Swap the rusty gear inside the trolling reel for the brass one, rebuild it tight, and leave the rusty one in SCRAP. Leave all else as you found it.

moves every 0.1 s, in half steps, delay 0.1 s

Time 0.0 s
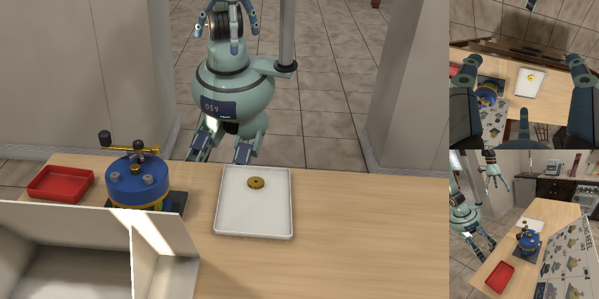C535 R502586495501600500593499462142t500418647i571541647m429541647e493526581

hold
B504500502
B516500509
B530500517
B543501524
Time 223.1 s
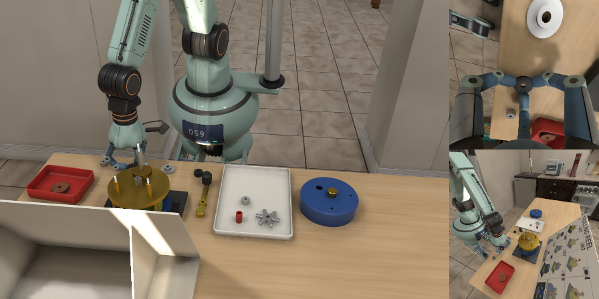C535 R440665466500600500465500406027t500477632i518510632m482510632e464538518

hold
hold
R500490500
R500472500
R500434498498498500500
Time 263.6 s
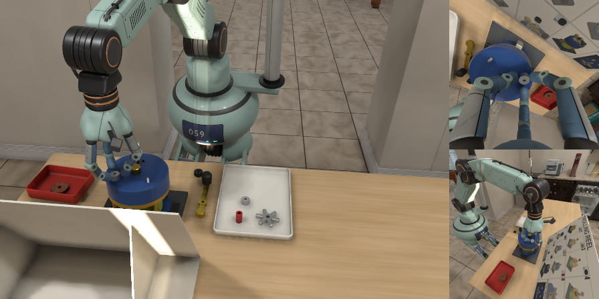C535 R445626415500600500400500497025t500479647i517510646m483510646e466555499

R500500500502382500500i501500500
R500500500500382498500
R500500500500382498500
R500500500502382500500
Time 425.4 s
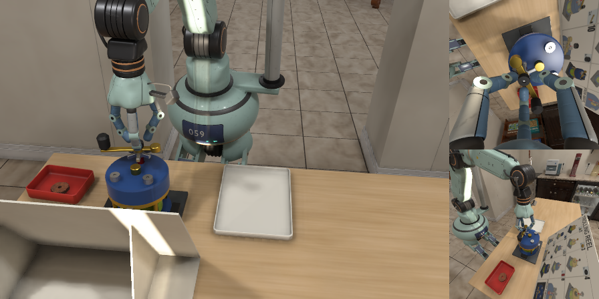C535 R455618430500600500427500431026t500479646i518510646m482510647e472539514

R498500500502382500500
R500500500500382500500
R502500500500380500500
R500500500502382500500
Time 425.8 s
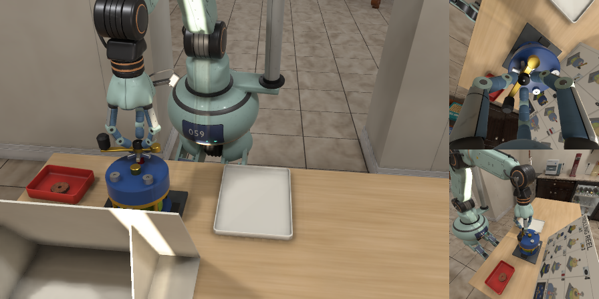C535 R455618430500600500497500400026t500479646i518510646m482510647e471539514

R500500500502384500500
R500500500500384500500
R500500500500382500500
R500500500502382502500
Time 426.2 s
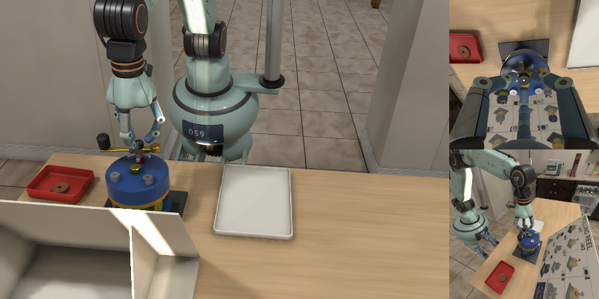C535 R455617430500600500583500444026t500479646i518510646m482510647e471539514

R500500500502380502500
R500500500500382500500
R500500500500380500500
R500502500502382500500
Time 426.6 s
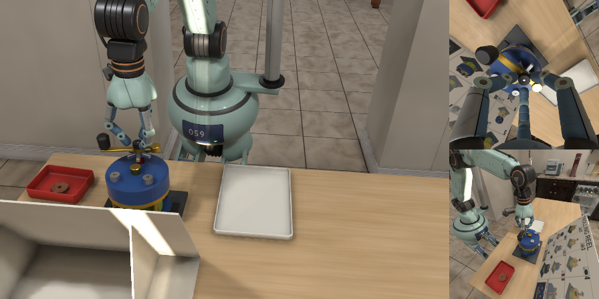C535 R455618430500600500596500529026t500479646i518510646m482510647e472539514

R500504500502380500500
R500506500500390500500
R500504500500430500500
hold
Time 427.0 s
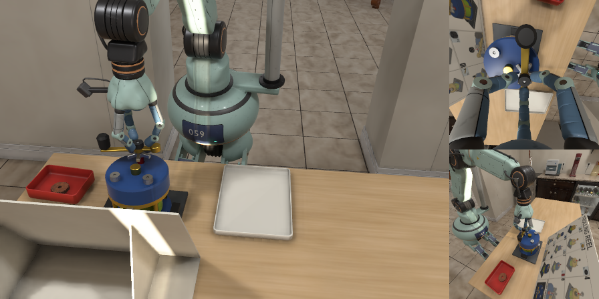C535 R455618430500600500543500590026t500479646i518510646m482510647e472539514

R500500500
R500500500500500500500
hold
R500500500500504500500t500504500i496498500m504498500
R500502500500518500500
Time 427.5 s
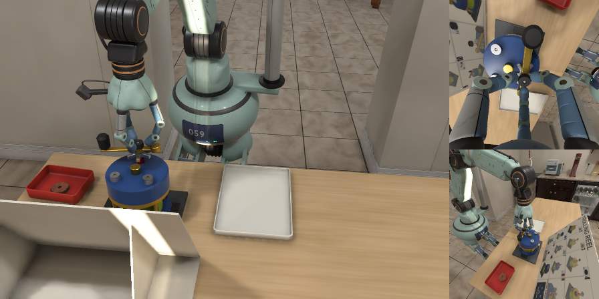C535 R455618430500600500539500592026t500479646i518510646m482510647e472540514

R500504500500536500500t500504500m504498500
R500504500500558500500t500499500i501501500m504497500
R500502500500580500500t500503499i496498498m504497498
R500500500498596500500t500509496i488493494m511493493
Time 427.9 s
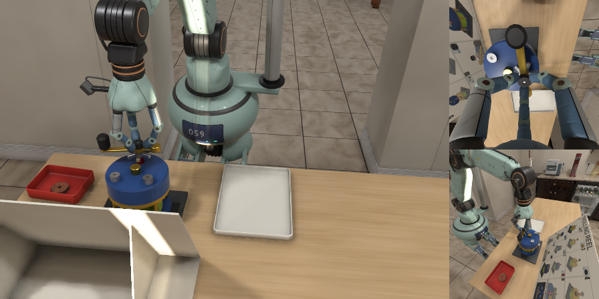C535 R455619430500600500568500573021t500482646i517509647m485509647e471540514

R500500500498606500500t500514493i481490489m517490488
R500500500500612500500t500514493i481490489m517489489
R498498500500614500500i482490490m516490490
R498498502498610500500i483490490
